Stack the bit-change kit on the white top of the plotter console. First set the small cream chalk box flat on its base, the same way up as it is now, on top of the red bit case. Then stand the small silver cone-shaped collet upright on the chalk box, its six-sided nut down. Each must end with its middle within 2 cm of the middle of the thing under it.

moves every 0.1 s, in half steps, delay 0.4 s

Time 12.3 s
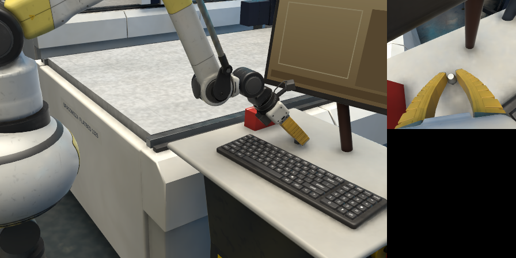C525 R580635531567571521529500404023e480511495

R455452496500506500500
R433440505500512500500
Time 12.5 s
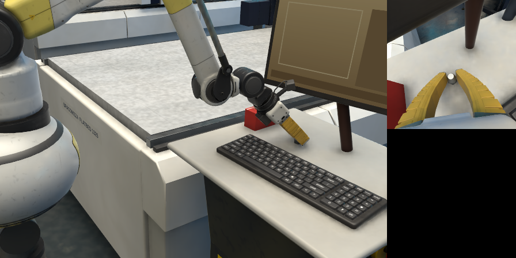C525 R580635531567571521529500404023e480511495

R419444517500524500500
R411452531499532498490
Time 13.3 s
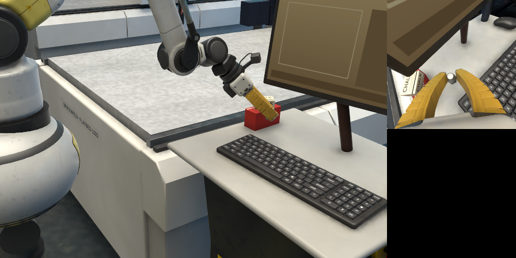C525 R557618537571571504505500400023e465493503

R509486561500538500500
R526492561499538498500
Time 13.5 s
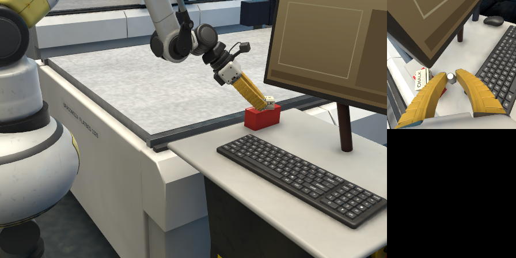C525 R551613542570571493491500400023e458489507

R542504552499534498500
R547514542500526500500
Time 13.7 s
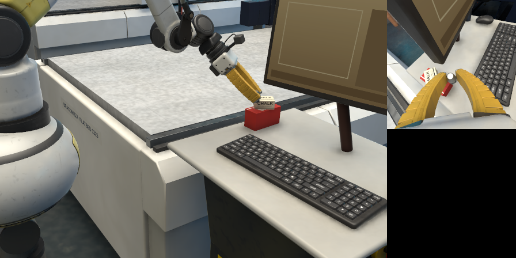C525 R549610549568571484477500403023e454488512

R537522522502516499500
R519526505
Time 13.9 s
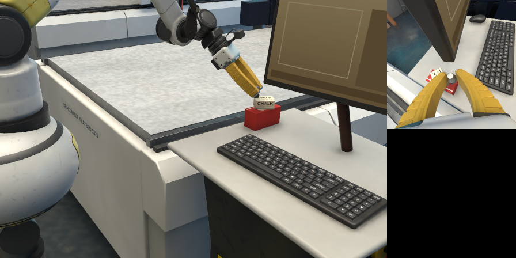C525 R550608555565571474463500407021e454492516

R505516496
R501506497
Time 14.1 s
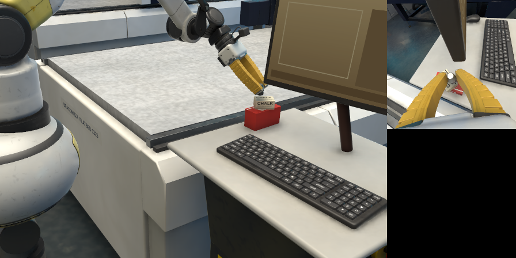C525 R555609560562571466453499412021e455498521

hold
hold
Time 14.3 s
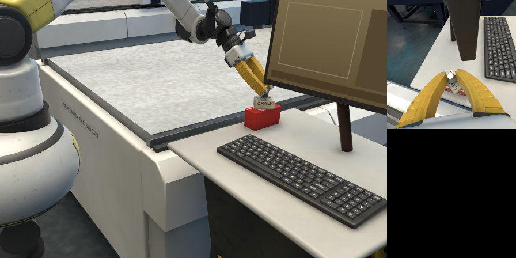C525 R558612562560571463448500415021e458505523

R500504500500500500531
hold
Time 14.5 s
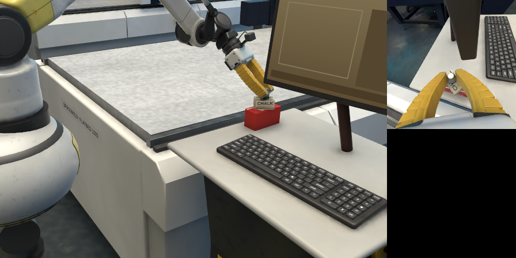C525 R558613562561571464449500414021e459506523

hold
hold
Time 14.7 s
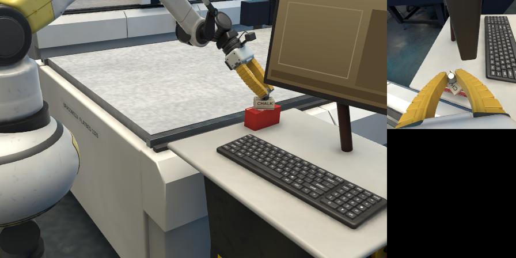C525 R559613562561571464449500414021e459506523

hold
hold
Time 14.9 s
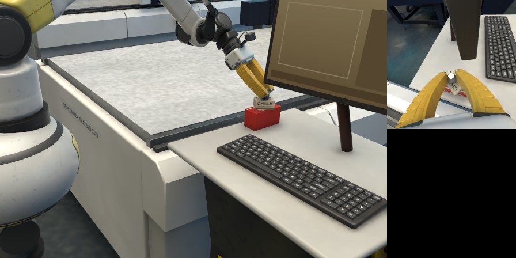C525 R559613562561571464448500414021e459506523

R496494501
R490486506
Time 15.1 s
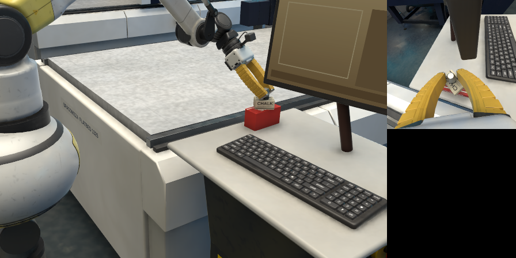C525 R559613562561571464448500414050e459506523

R479476513
R472468516
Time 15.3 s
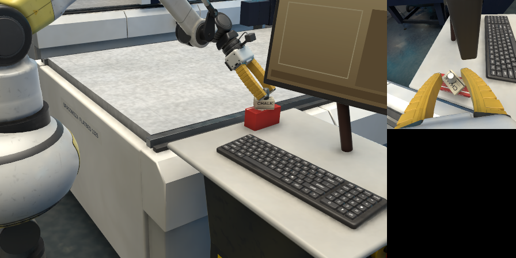C525 R559613562561571464448500414050e459506523

R463458521
R453448527
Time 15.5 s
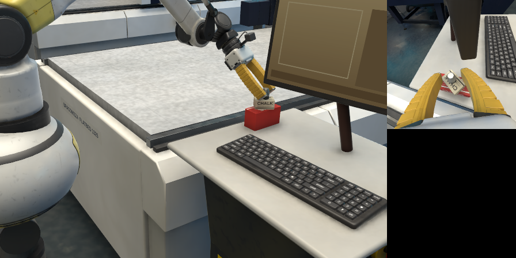C525 R558612562561571464449500414050e459506523

R447440530
R447440530
